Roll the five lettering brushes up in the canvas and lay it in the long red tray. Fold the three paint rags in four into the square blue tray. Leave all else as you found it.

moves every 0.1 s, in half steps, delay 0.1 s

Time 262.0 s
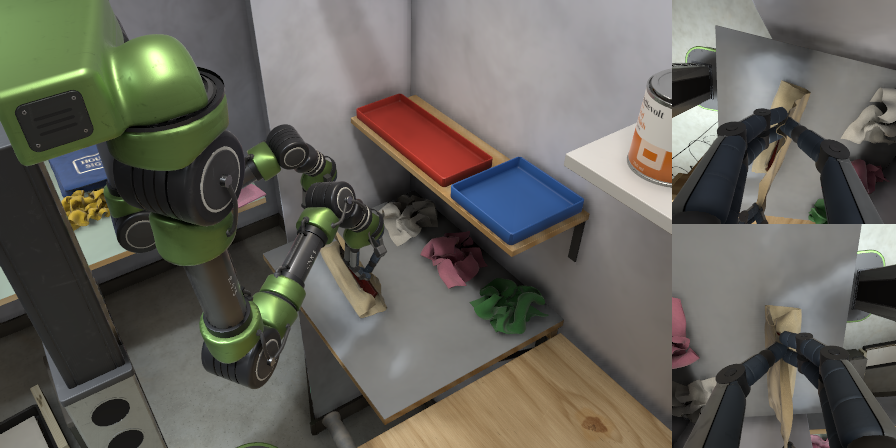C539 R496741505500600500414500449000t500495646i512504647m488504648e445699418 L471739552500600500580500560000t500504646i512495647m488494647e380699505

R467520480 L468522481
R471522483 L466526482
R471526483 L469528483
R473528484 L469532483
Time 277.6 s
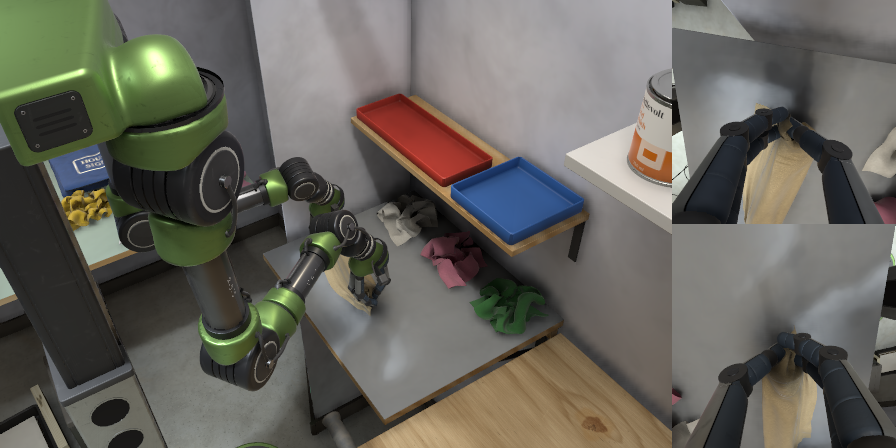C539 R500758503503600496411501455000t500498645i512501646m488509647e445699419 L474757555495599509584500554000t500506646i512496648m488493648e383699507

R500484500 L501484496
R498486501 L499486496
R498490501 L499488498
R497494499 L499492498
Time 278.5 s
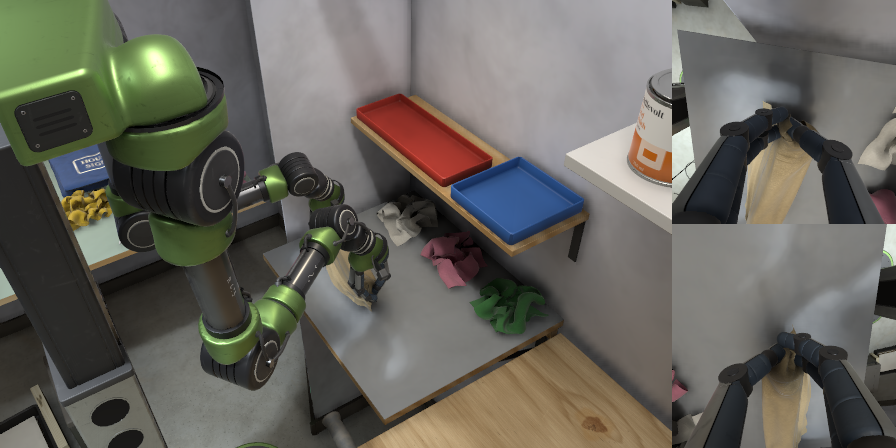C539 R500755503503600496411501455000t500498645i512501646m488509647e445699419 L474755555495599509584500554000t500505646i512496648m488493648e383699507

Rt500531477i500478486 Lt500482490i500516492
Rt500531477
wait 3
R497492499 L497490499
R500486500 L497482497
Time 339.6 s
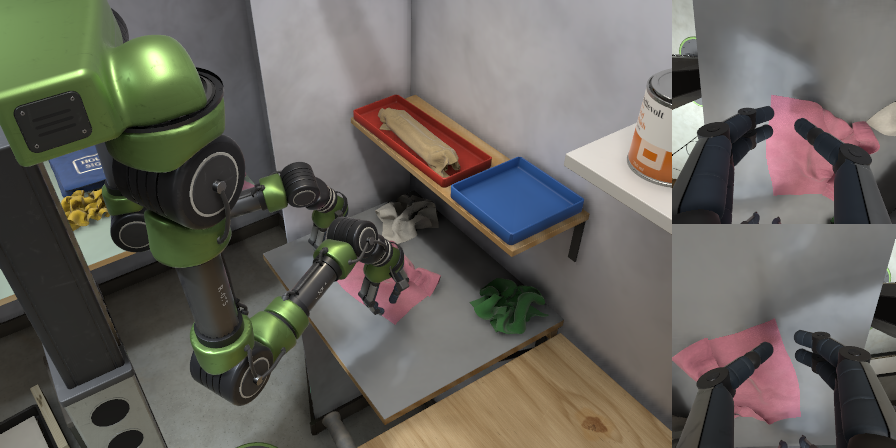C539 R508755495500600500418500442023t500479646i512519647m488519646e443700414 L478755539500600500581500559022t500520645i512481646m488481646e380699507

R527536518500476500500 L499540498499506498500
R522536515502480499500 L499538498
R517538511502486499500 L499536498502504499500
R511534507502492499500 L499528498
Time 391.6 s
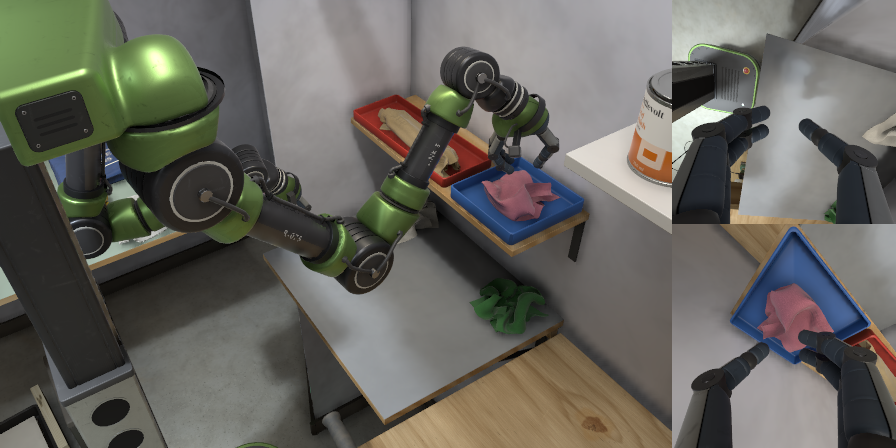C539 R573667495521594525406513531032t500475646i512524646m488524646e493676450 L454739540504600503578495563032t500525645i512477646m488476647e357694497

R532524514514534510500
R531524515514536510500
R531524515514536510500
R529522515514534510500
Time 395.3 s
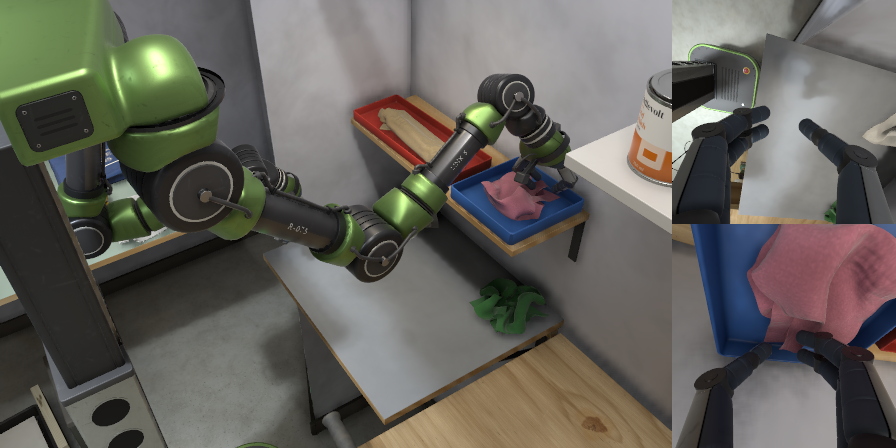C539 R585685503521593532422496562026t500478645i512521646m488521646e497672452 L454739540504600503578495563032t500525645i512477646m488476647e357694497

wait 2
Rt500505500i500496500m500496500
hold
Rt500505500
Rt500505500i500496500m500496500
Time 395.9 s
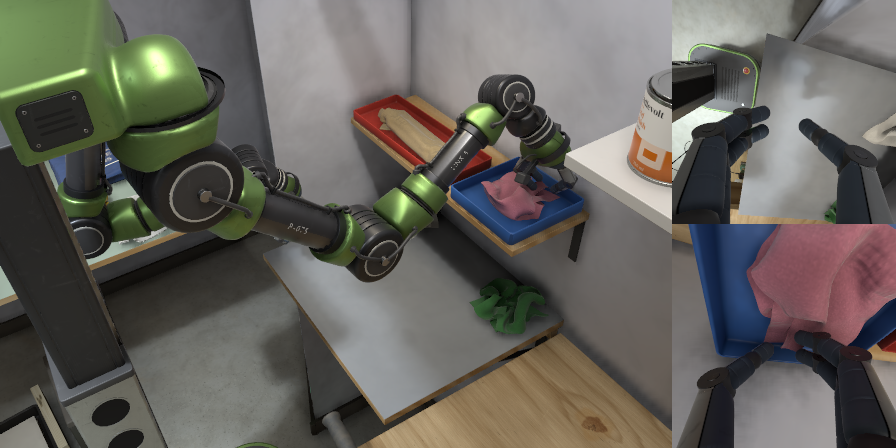C539 R585685503521593532422496562019t500482645i512518646m488518646e497672452 L454739540504600503578495563032t500525645i512477646m488476647e357694497

Rt500505500i500496500m500496500
Rt500505500
Rt500505500i500496500m500496500
Rt500505500i500496500m500496500
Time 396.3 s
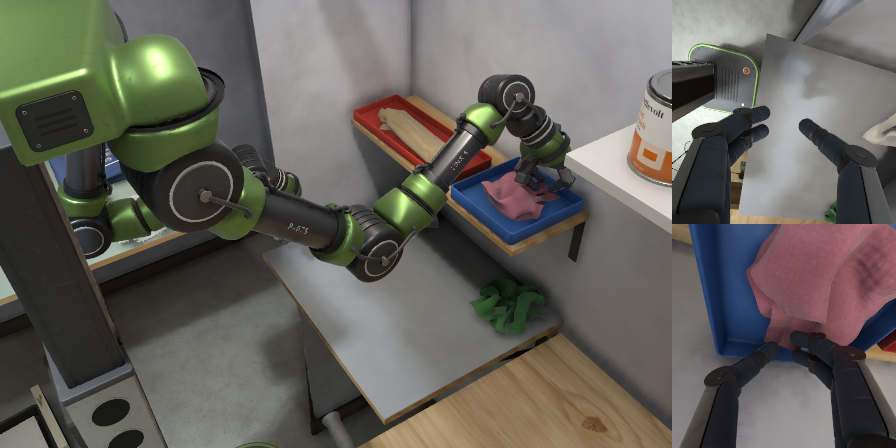C539 R585685503521593532422496562010t500488645i512514646m488514646e497672452 L454739540504600503578495563032t500525645i512477646m488476647e357694497

Rt500505500i500496500m500496500
Rt500505500i500496500m500496500
Rt500505500i500496500m500496500
Rt500505500i500496500m500496500
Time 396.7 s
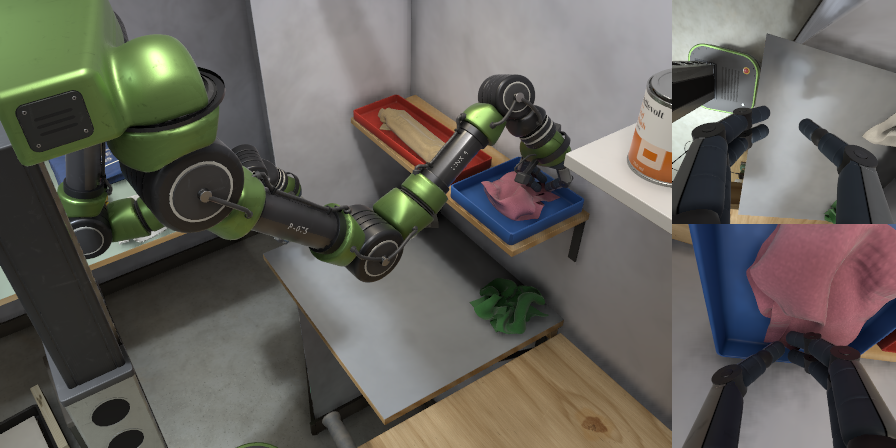C539 R585685503521593532422496562000t500494645i512510646m488510646e497672452 L454739540504600503578495563032t500525645i512477646m488476647e357694497

Rt500504500i500496500m500496500
Rt500503500i500496500m500496500
Ri500495500m500495500
Ri500495500m500495500
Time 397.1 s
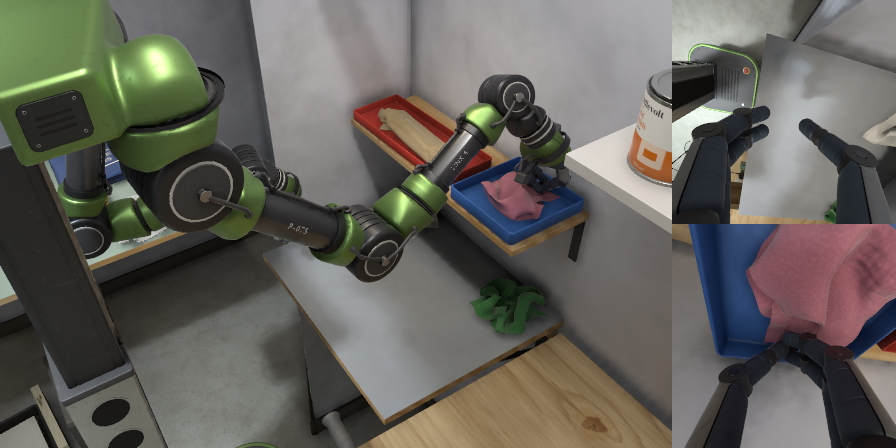C539 R585685503521593532422496562000t500497646i512506647m488506647e497672452 L454739540504600503578495563032t500525645i512477646m488476647e357694497

Ri500494499m500494499
Rt500506497i500496498m500496498
Rt500513493i500491495m500491495
Rt500520488i500486492m500486492
Rt500522486i500483491m500483491
Rt500521488
Rt500519488
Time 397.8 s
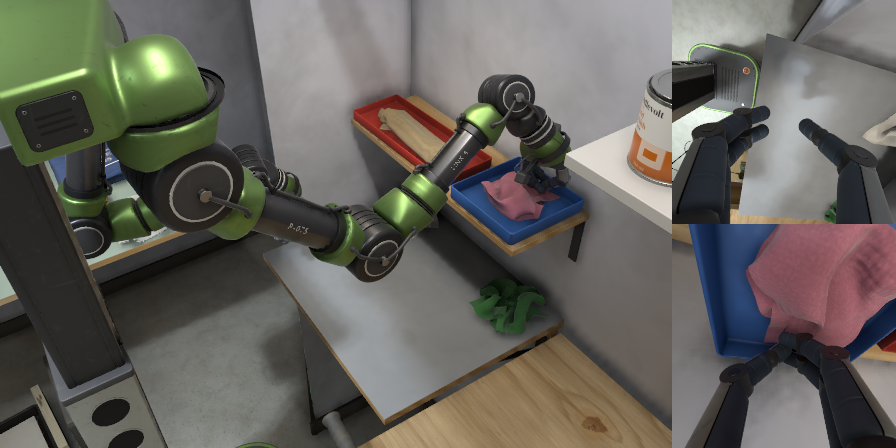C539 R585685503521593532422496562000t500500644i512503646m488503646e497672452 L454739540504600503578495563032t500525645i512477646m488476647e357694497

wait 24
R497490497
R494480496
R492472494
R491470493
R491470493
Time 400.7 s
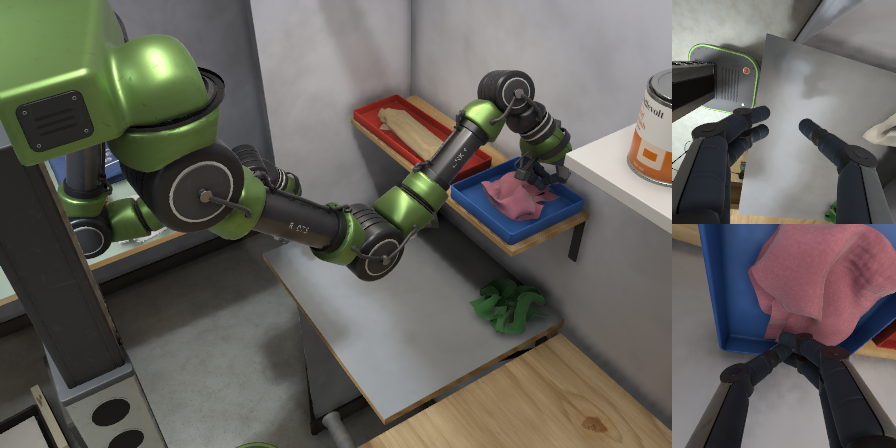C539 R584682502521593532422496562000t500500644i512503646m488503646e497672452 L454739540504600503578495563032t500525645i512477646m488476647e357694497

R492470494
R494478496t500495502i500501501m500501501
Rt500494501i500502501m500502501
hold
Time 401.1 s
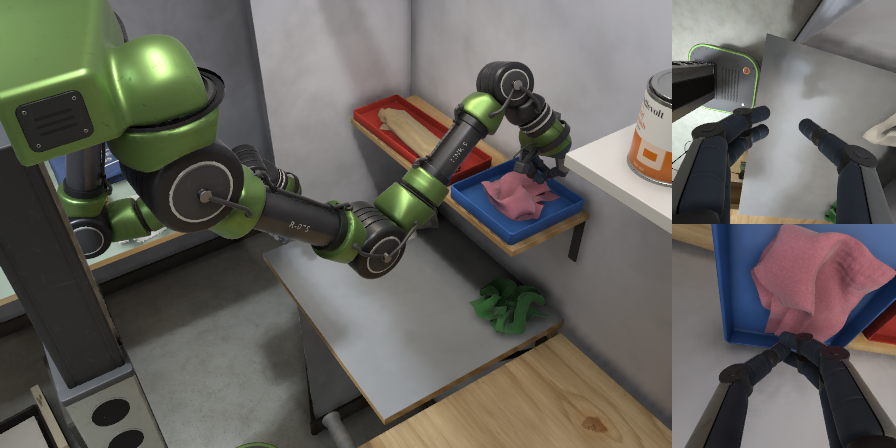C539 R584678501521593532422496562000t500496645i512504647m488504647e498671452 L454739540504600503578495563032t500525645i512477646m488476647e357694497

hold
Rt500500499i500499499m500499499
Rt500501499
Rt500502499i500498499m500498499
Rt500503499
R497500499501502502500t500501500i500499500m500499500
R499502498500510506500t500492501i500509501m500509501
R500506500501518510500t500480502i500519501m500519501
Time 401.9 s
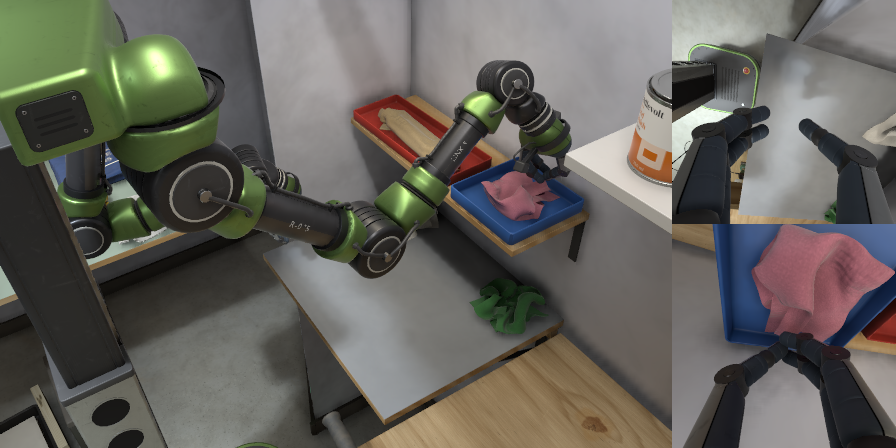C539 R584678501521593532422496563000t500495645i512504646m488504646e498671452 L454739540504600503578495563032t500525645i512477646m488476647e357694497

R503508501501526515500t500477501i500523500m500523500
R503512503500530519500
R503514503500532519500
R503514503500526517500
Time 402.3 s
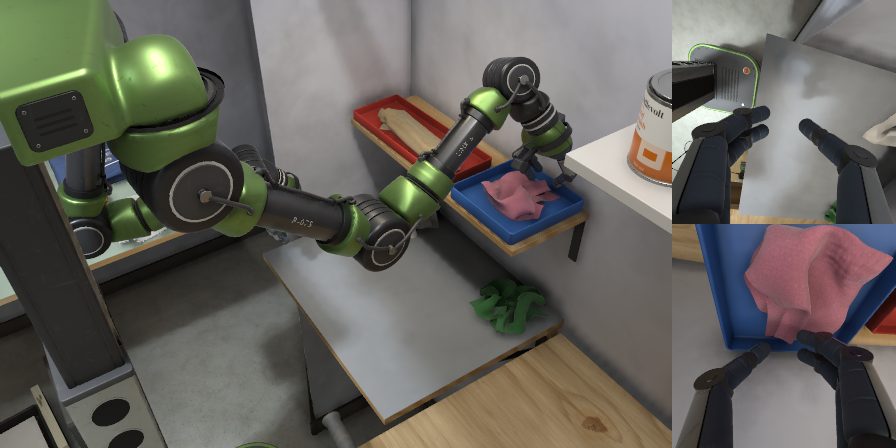C539 R584680502517594529432490573036t500473646i512526647m488526647e501666455 L454739540504600503578495563032t500525645i512477646m488476647e357694497

R503516501500518511500i500501500m500501500
R500516500
R499518498
R499516498
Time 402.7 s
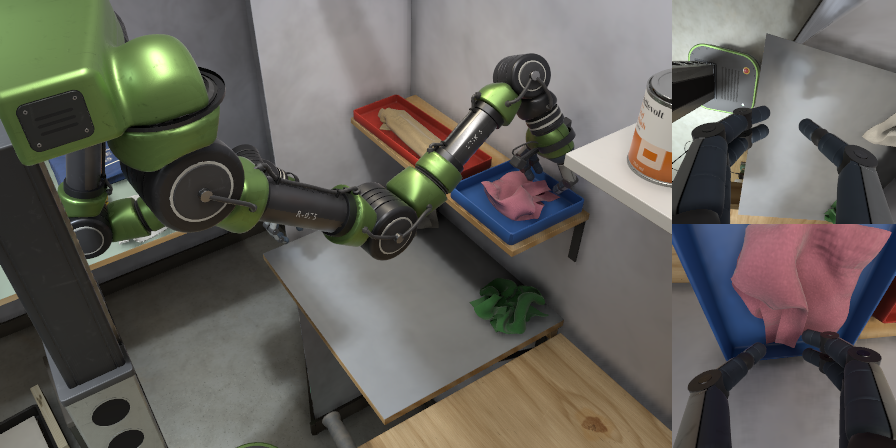C539 R585683502514595528440486579040t500471646i512528647m488528647e502665456 L454739540504600503578495563032t500525645i512477646m488476647e357694497

R500516500
R500514500
R500512500
R500508500
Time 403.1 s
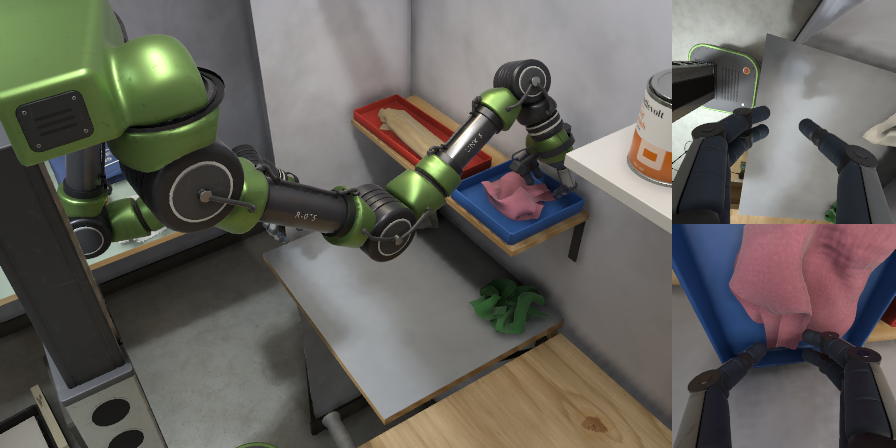C539 R585686502514595527441486579040t500471646i512528647m488528647e502665455 L454739540504600503578495563032t500525645i512477646m488476647e357694497

R497504499
hold
hold
hold
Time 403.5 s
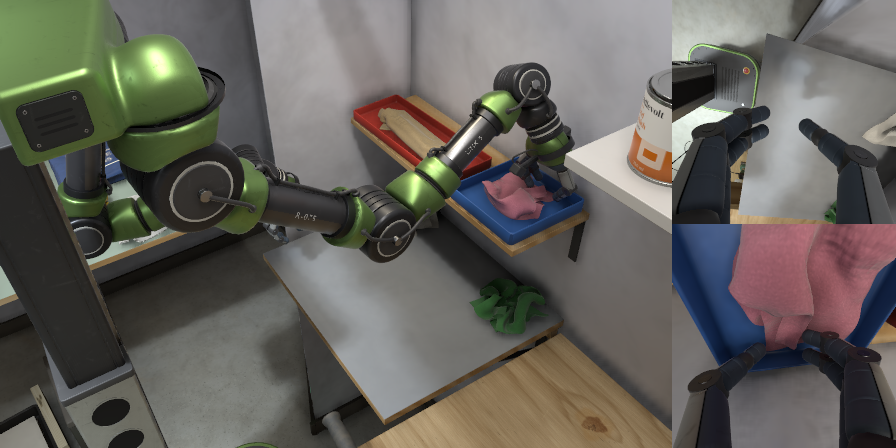C539 R585687503514595528440486579040t500471646i512528647m488528647e502665455 L454739540504600503578495563032t500525645i512477646m488476647e357694497

hold
R495500498t500506500i500495500m500495500
R492500494
R487500494t500506500i500495500m500495500
R487500492t500506500i500495500m500495500
R488500496t500506500i500495500m500495500
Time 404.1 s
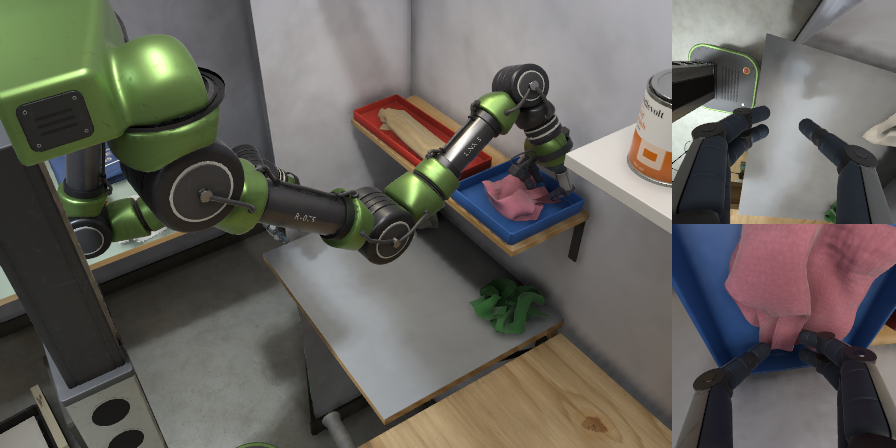C539 R584687502514595528441486579028t500477646i512523647m488523647e501667455 L454739540504600503578495563032t500525645i512477646m488476647e357694497

Rt500506500i500495500m500495500
R496502499t500506500i500495500m500495500
Rt500506500i500495500m500495500
R497502499t500506500i500495500m500495500
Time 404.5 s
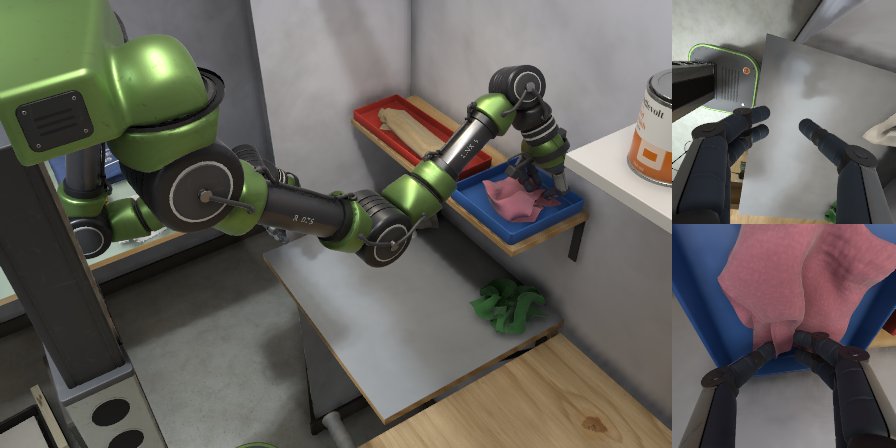C539 R583687502514595528440486579015t500485646i512517647m488517647e500667455 L454739540504600503578495563032t500525645i512477646m488476647e357694497

R496500499t500506500i500495500m500495500
Rt500506500i500495500m500495500
Rt500506500i500495500m500495500
Rt500506500i500495500m500495500
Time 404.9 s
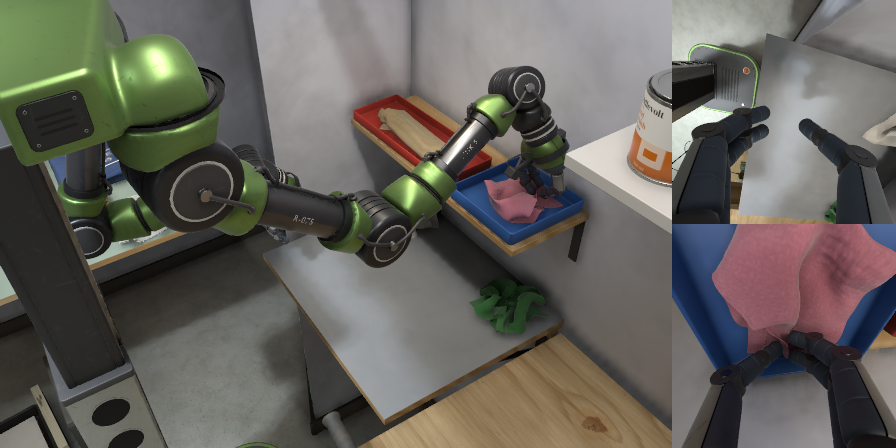C539 R583688502514595528440486579002t500492646i512512647m488511647e500667455 L454739540504600503578495563032t500525645i512477646m488476647e357694497

Rt500506500i500494500m500495500
Ri500494500m500495500
Rt500503499i500493499m500494499
Ri500492499m500493499
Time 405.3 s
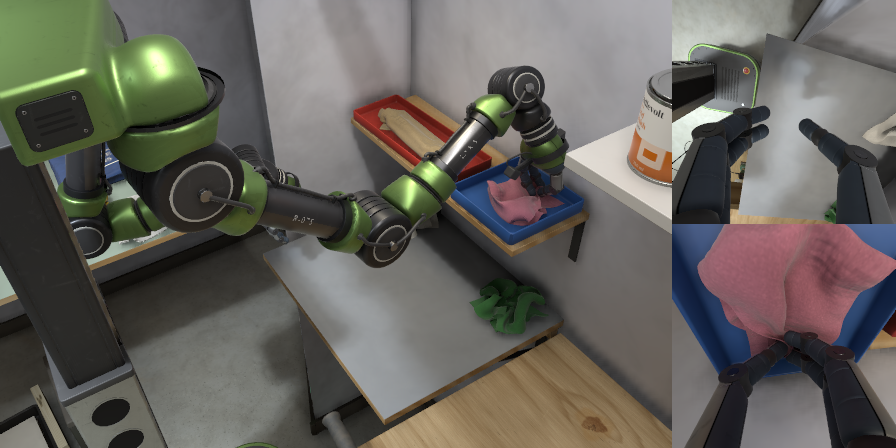C539 R583688502514595528440486579000t500496647i512508648m488507648e500667455 L454739540504600503578495563032t500525645i512477646m488476647e357694497

Rt500506497i500494497m500495498
Rt500515492i500488494m500490495
Rt500522488i500483491m500484492
Rt500524486i500481490m500483491
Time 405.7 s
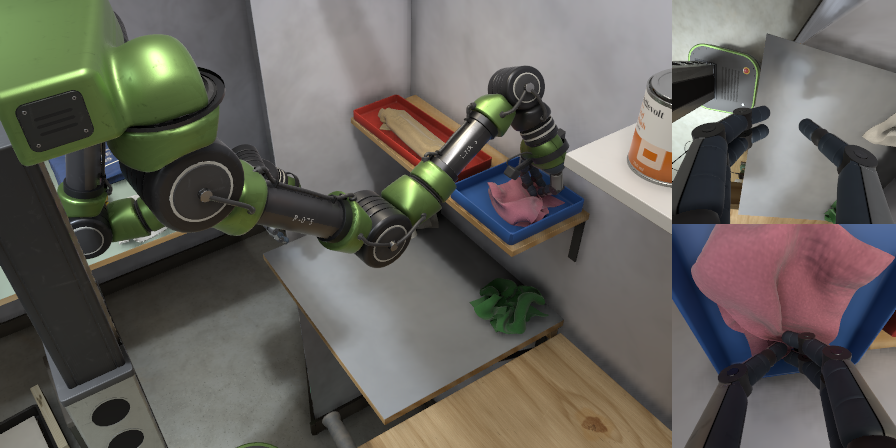C539 R583688502514595528440486579000t500497646i512506647m488504647e500667455 L454739540504600503578495563032t500525645i512477646m488476647e357694497

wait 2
R495482498501494497500 L503498497497500497500t500505500i500495500m500495500
R492462496500486494500 L507498495494498496500t500509500i500490500m500491500
R486436496498476488500 L513496495492498494500
R483418493497468484500t500521487 L517494494489498493500
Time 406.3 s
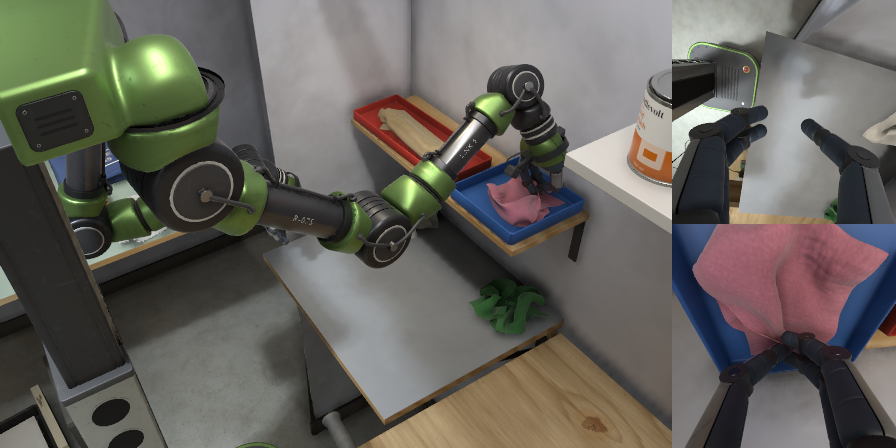C539 R583685502515595528437487577000t500499645i512506647m488504646e500668454 L455739540506600501577495563044t500531645i512470647m488470647e358694497

R479406495498464482500 L521492493487498492500i500498500
R478404493498464482500 L521492493486498490500
R474406492495464480500 L523494492486498490500
R470410492495464480500 L521494493486498490500
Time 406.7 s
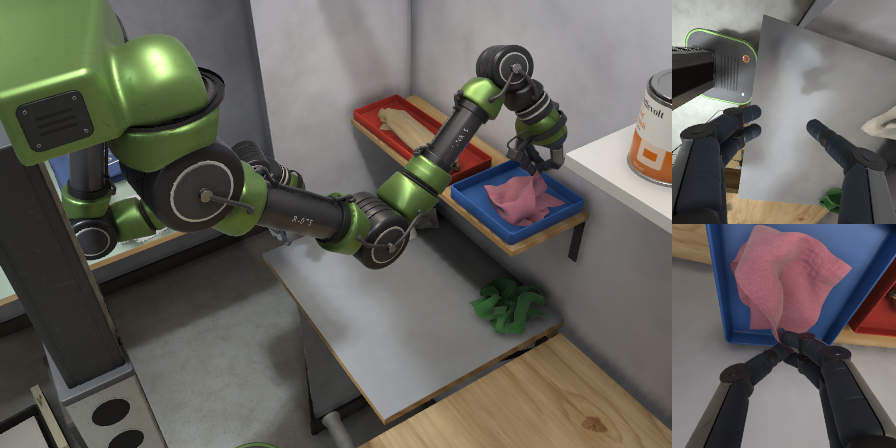C539 R580670501518594530423495563000t500499645i512506647m488504646e499668455 L458738539510599494576496565050t500534645i512467647m488467647e360695497

R464414489493462479500 L521496493487498492500
R460420489493464479500 L521494493487498492500
R453424487490464478500 L519494493486498490500
R449428486490466478500 L519494493486498490500
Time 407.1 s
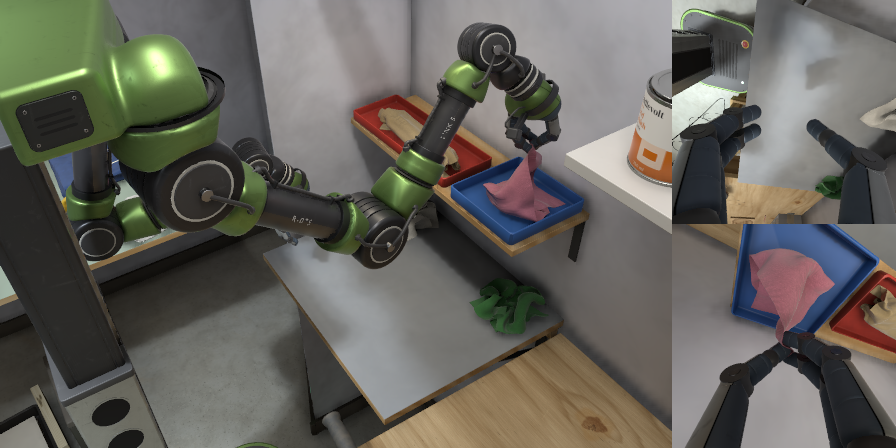C539 R574655500524592531411508544000t500499645i512505647m488504646e498669455 L462737538515598486575498566050t500534645i512467647m488467647e363696497

R444432486488466479500 L516496492486498490500
R442434484488466479500 L516496492488498489500
R440438485488466479500 L516496492488498489500
R435440483488466477500 L517496494488498489500
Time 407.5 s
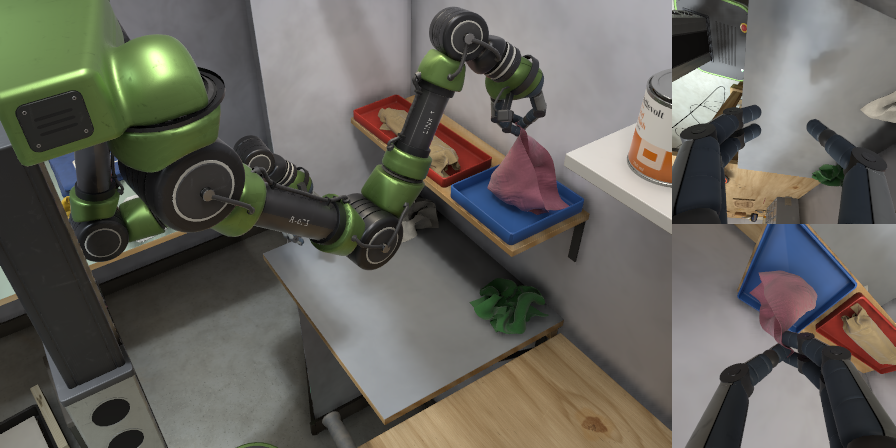C539 R566646498528591530406520528000t500500645i512505647m488504646e496670456 L465737537520596479575499567050t500534645i512467647m488467647e364696497

R426448483488466479500 L517496494488498489500
R418458482487468481500 L517496494487498488500
R409472483488472483500 L514496493487498488500
R404486485489476487500 L514496493487498488500
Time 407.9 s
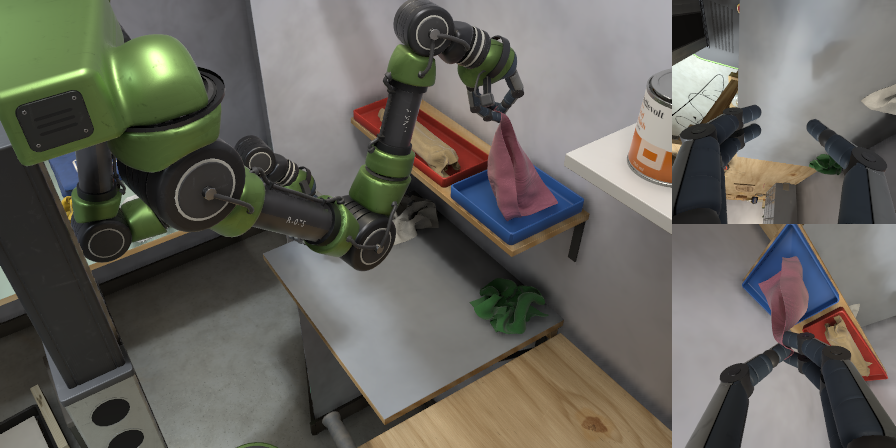C539 R555638495534589529406533509000t500500644i512505647m488504647e492672457 L468736536526593473574499567050t500534645i512467647m488467647e366697497

R400500486492480488500 L514496493488496489500
R401510488493484492500 L513496493488496489500
R405520489492486494500 L513498493488496489500
R408530492490488497500 L514498493487498488500
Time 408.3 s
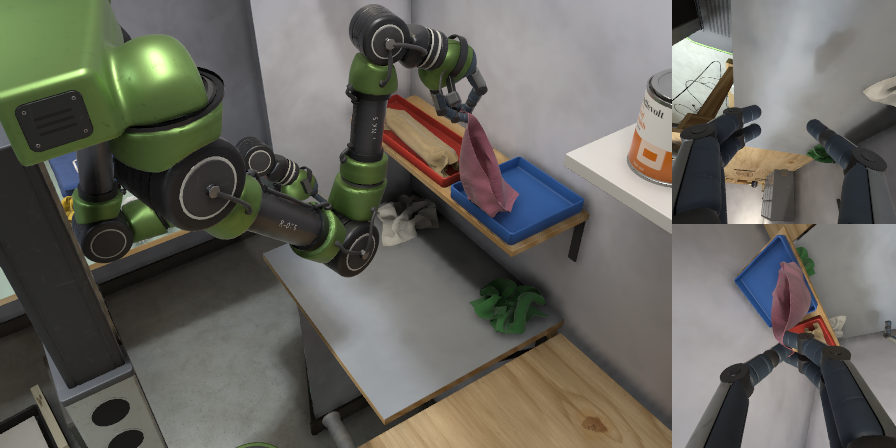C539 R539637493537588529408539497000t500500644i512505647m488504647e483678458 L471736535532589467572499569050t500534645i512467647m488467647e366697496

R415544498489488500500 L514498493487498488500
R423556504489490504500 L515496495487498488500
R435568508488494508500 L515496495490498489500
R445578513489496510500 L514496493490498489500
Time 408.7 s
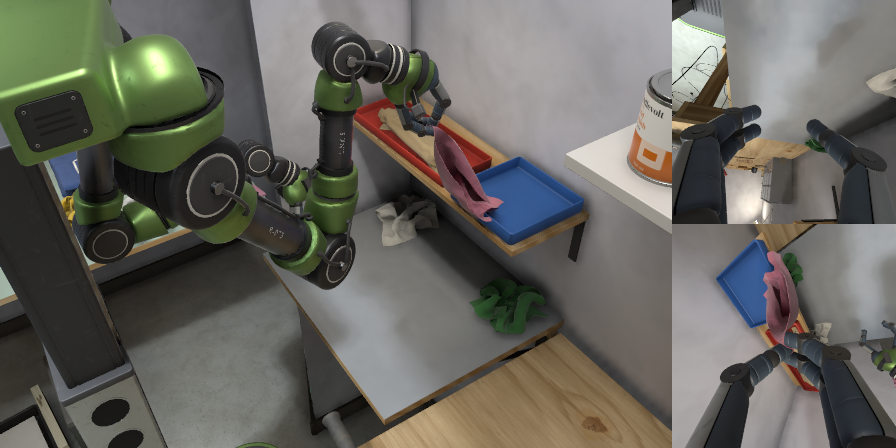C539 R526645493535590526409539488000t500501644i512505647m488504646e473684455 L474736534539584461572499570050t500534645i512467647m488467647e367697496

R454584514489498512500 L514498493490498489500
R459586516489500512500 L514498493487498488500
R461586516488500513500 L513498493488496489500
R462586518488500513500 L513498493488496489500
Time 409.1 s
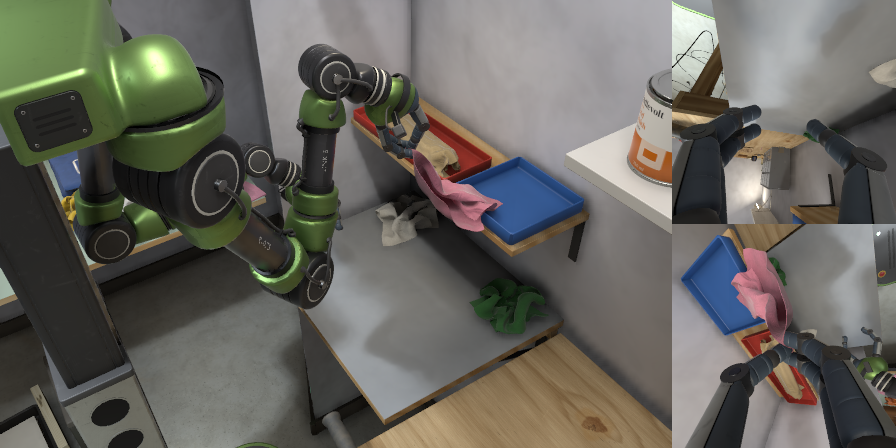C539 R518660496528594520406531485000t500500644i512505647m488504646e464690449 L477735533545578456571499571050t500534645i512467647m488467647e368697496

R464582517489500512500 L513496493488498489500
R465576516491500512500 L513496493490498489500
R470564512493500509500 L511498494490498491500
R475550509494498506500 L509498495494498494500
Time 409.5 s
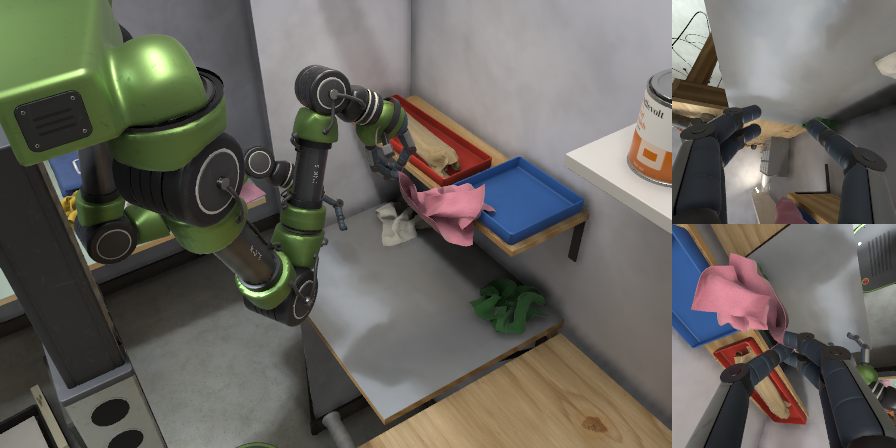C539 R513671499523596515405525484000t500500644i512505646m488504646e459693444 L479735532549573453570500572050t500534645i512467647m488467647e368697496

R484532503495500504500
hold
L499498498499500498500
hold
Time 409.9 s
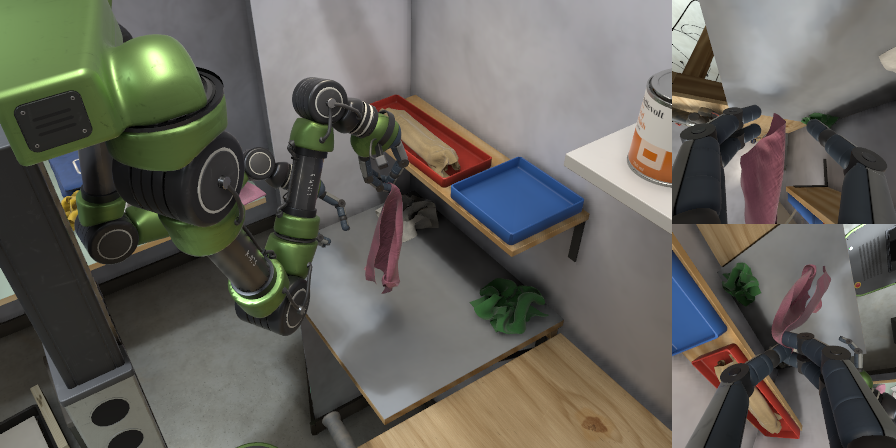C539 R510677500521597512404523483000t500500644i512505646m488504646e457694442 L480735531551571451569500572050t500534645i512467647m488467647e369697496

hold
hold
hold
hold
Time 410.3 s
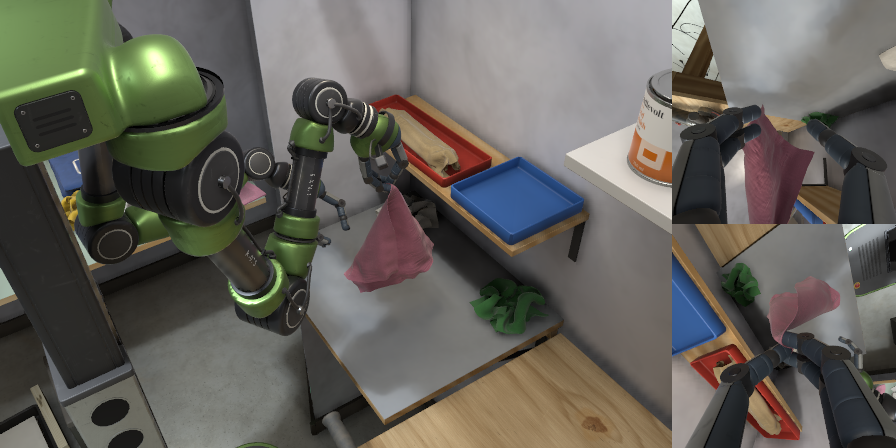C539 R510677500521597512404523483000t500500644i512505646m488504646e457694442 L480734532551570451569500572050t500534645i512467647m488467647e369697496

hold
hold
hold
hold
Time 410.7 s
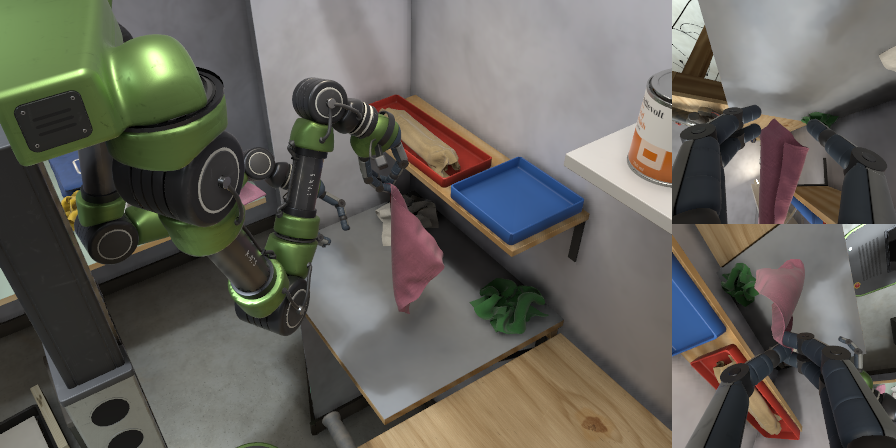C539 R510677500521597512404523483000t500500644i512505646m488504646e457694442 L480735532551571451569500572050t500534645i512467647m488467647e369697496

hold
hold
hold
hold
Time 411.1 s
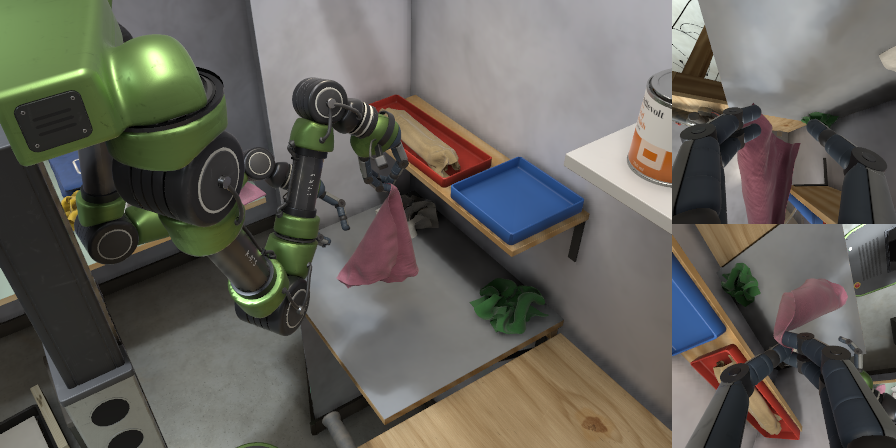C539 R510677500521597512404523483000t500500644i512505646m488504646e457694442 L480735532551571451569500572050t500534645i512467647m488467647e369697496

hold
hold
hold
hold
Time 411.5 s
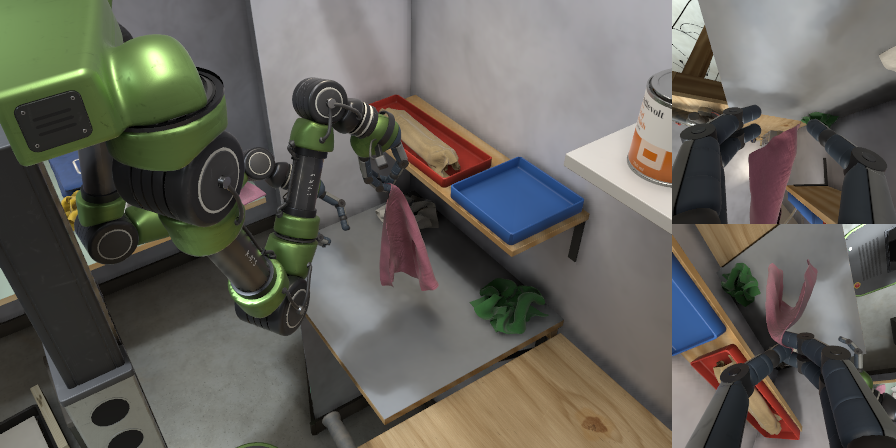C539 R510677500521597512404523483000t500500644i512505646m488504646e457694442 L480735532551571451569500572050t500534645i512467647m488467647e369697496

hold
hold
hold
hold
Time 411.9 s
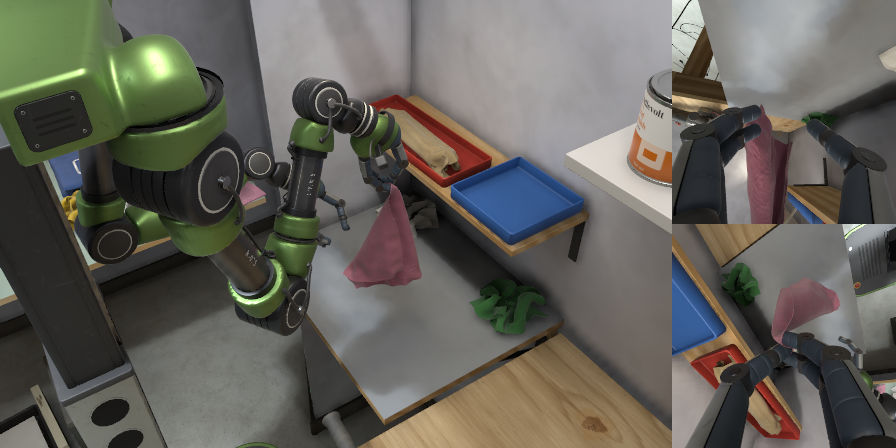C539 R510677500521597512404523483000t500500644i512505646m488504646e457694442 L480735532551571451569500572050t500534645i512467647m488467647e369697496

hold
hold
hold
hold
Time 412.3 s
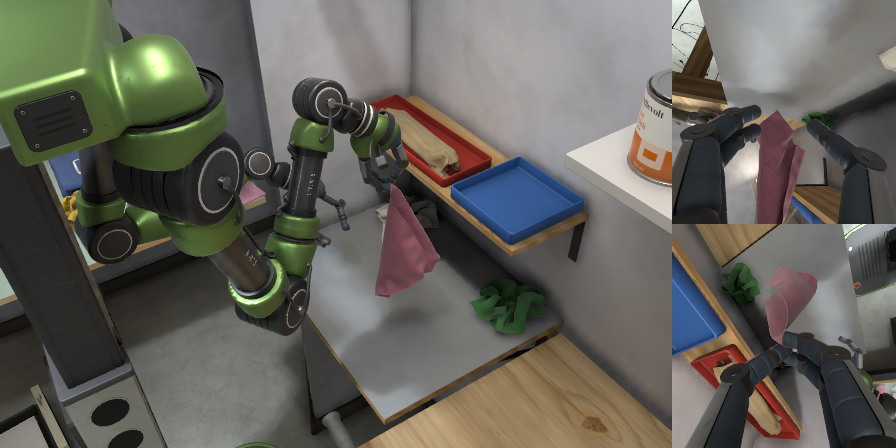C539 R510677500521597512404523483000t500500644i512505646m488504646e457694442 L480735532551571451569500572050t500534645i512467647m488467647e369697496

hold
hold
hold
hold
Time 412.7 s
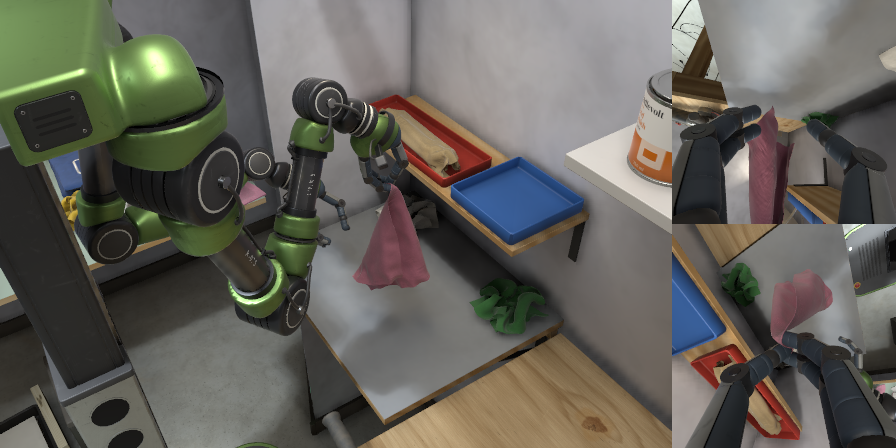C539 R510677500521597512404523483000t500500644i512505646m488504646e457694442 L480735532551571451569500572050t500534645i512467647m488467647e369697496

hold
hold
hold
hold
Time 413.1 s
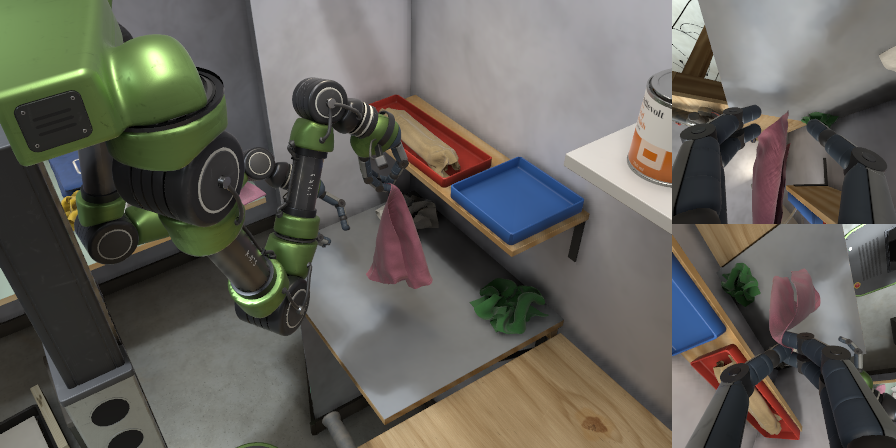C539 R510677500521597512404523483000t500500644i512505646m488504646e457694442 L480735532551571451569500572050t500534645i512467647m488467647e369697496

hold
hold
hold
hold
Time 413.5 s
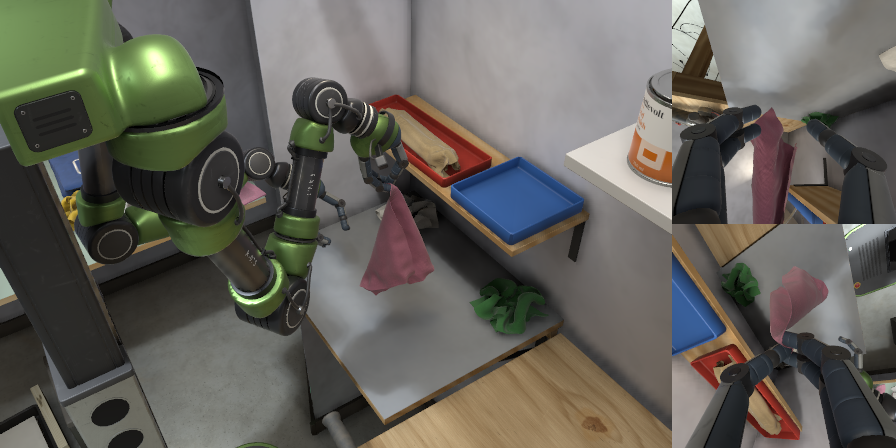C539 R510677500521597512404523483000t500500644i512505646m488504646e457694442 L480735532551571451569500572050t500534645i512467647m488467647e369697496

hold
hold
hold
hold
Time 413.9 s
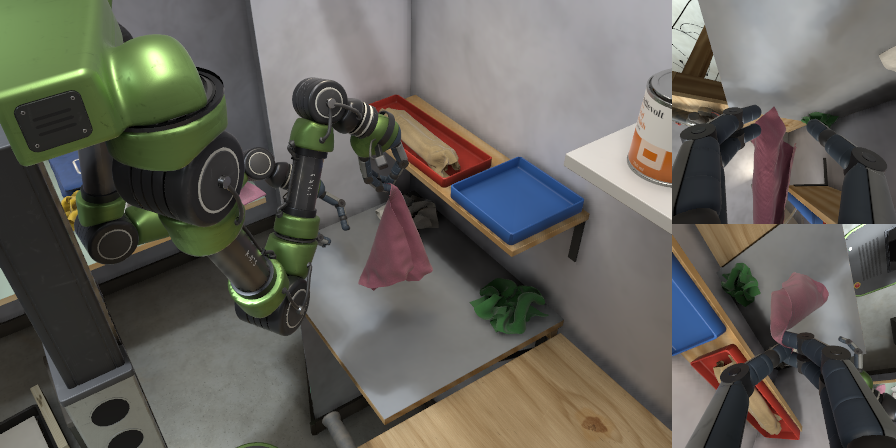C539 R510677500521597512404523483000t500500644i512505646m488504646e457694442 L480735532551571451569500572050t500534645i512467647m488467647e369697496

hold
hold
hold
hold
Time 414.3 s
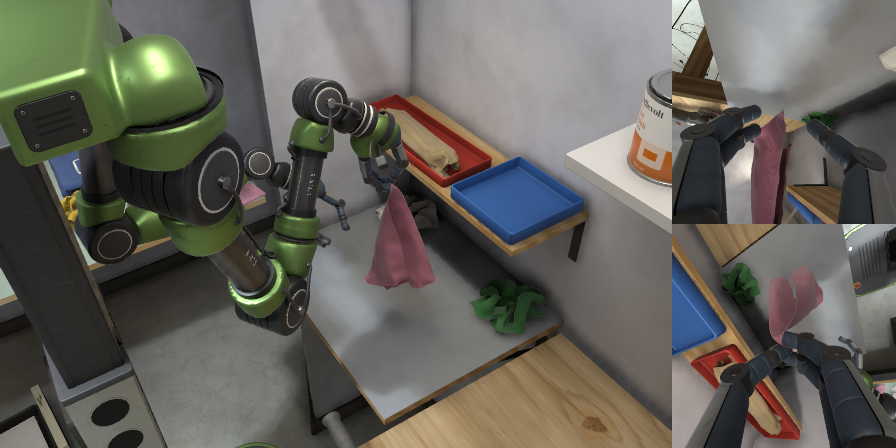C539 R510677500521597512404523483000t500500644i512505646m488504646e457694442 L480735532551571451569500572050t500534645i512467647m488467647e369697496

hold
hold
hold
hold
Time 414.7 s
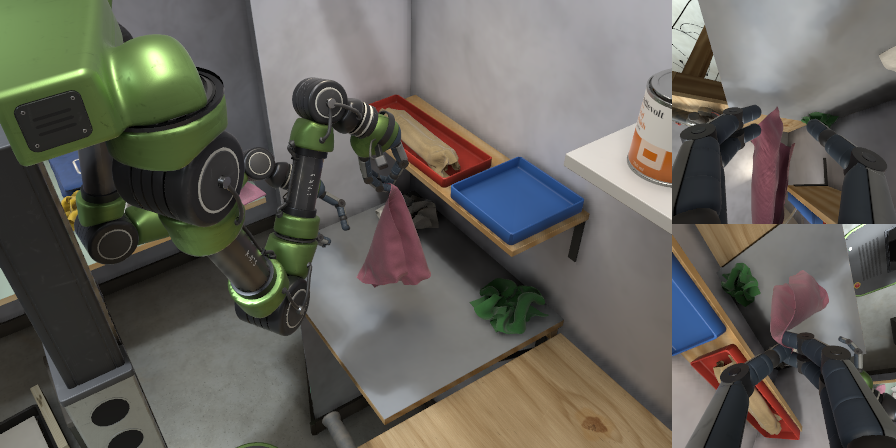C539 R510677500521597512404523483000t500500644i512505646m488504646e457694442 L480735532551571451569500572050t500534645i512467647m488467647e369697496

hold
hold
hold
hold
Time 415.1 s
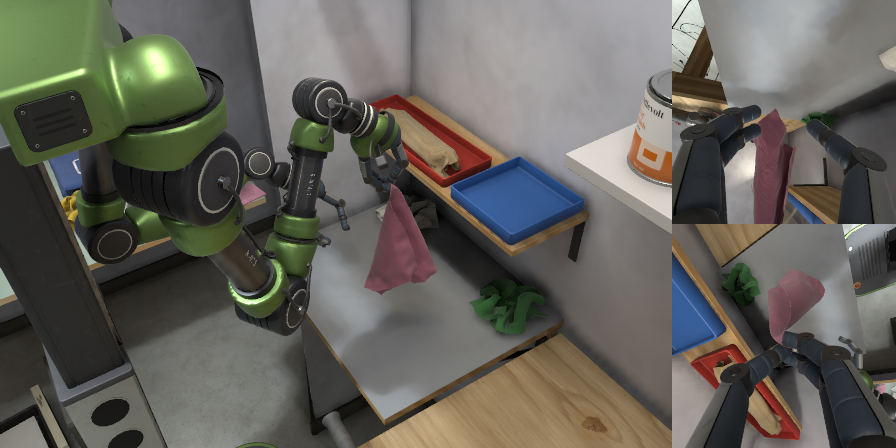C539 R510677500521597512404523483000t500500644i512505646m488504646e457694442 L480735532551571451569500572050t500534645i512467647m488467647e369697496

hold
hold
hold
hold
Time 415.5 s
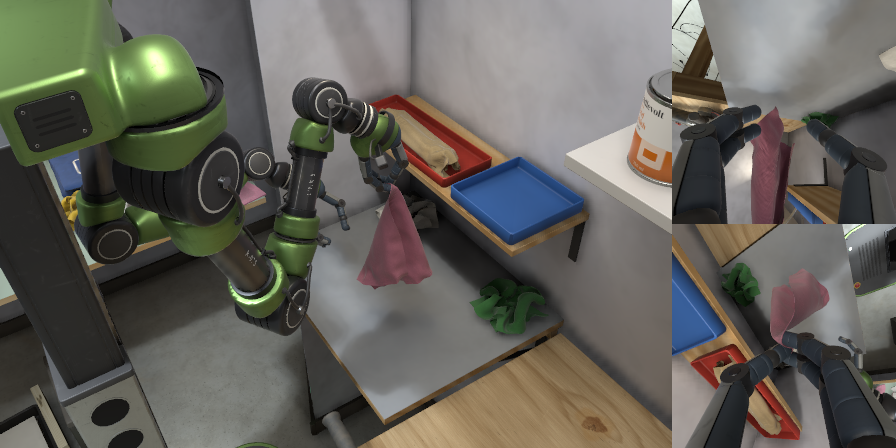C539 R510677500521597512404523483000t500500644i512505646m488504646e457694442 L480735532551571451569500572050t500534645i512467647m488467647e369697496

hold
hold
hold
hold
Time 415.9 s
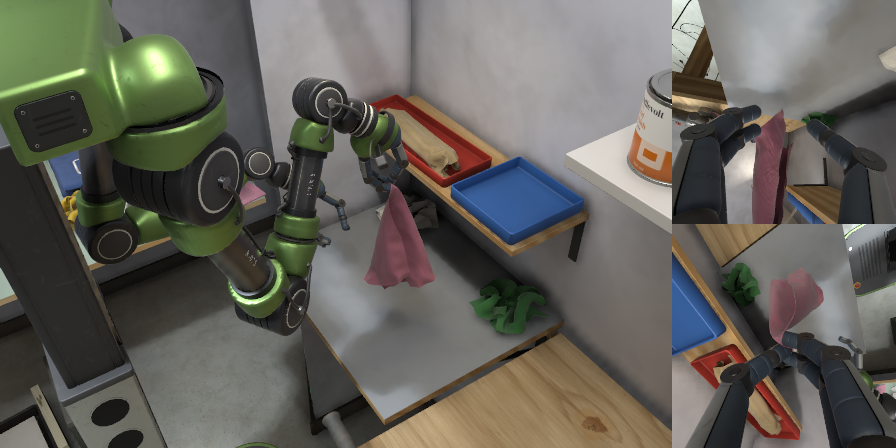C539 R510677500521597512404523483000t500500644i512505646m488504646e457694442 L480735532551571451569500572050t500534645i512467647m488467647e369697496

hold
hold
hold
hold
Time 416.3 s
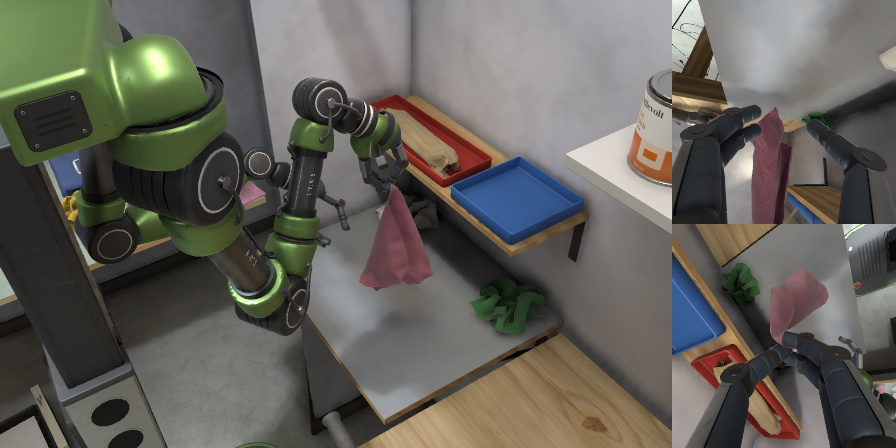C539 R510677500521597512404523483000t500500644i512505646m488504646e457694442 L480735532551571451569500572050t500534645i512467647m488467647e369697496

hold
hold
hold
hold
